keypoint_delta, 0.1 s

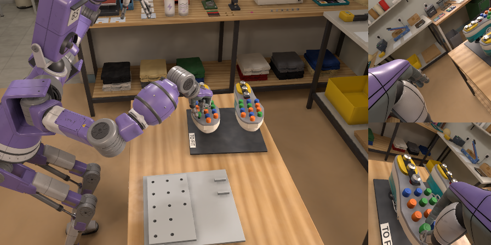R 46 741 1041, 2 100 2, 67 -3 74, 5, tips 15 32 124, 16 60 125, 6 44 63, -10 42 56. L -223 553 1521, 0 100 0, -100 0 -10, 96, tips 15 12 123, 21 -106 124, 4 -106 125, -13 -107 122. Base. Camera 911, -1 60 80, 100 1 0

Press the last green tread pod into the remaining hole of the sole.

R500506500503501503497501496t502514496i502488496m500500500r500499500 L500500500 B500500500
